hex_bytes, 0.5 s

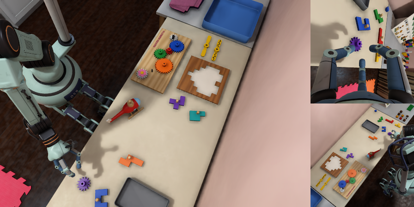R -347 889 55, 41 61 -68, -58 -39 -71, 40, tips 0 -28 147, 24 14 147, -24 14 147. Base. Camera 982, 1 92 39, 100 -2 0

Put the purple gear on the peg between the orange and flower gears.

7B780786C800800800B7C800800800800800800800800800800800800
